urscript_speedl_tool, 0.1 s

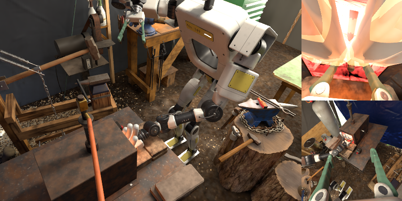R -78 529 1055, -11 61 -78, -98 8 20, 124. L -142 945 586, -78 23 -58, -60 0 80, 41. Camera 1035, 4 68 73, 100 -5 0

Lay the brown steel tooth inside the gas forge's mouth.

speedl(in_tool([0.000, 0.000, 0.000, 0.00, 0.00, 0.00]), a=5) # right
rq_move(0) # right
speedl(in_tool([0.000, 0.000, 0.000, 0.00, 0.00, 0.00]), a=5) # left
rq_move(152) # left
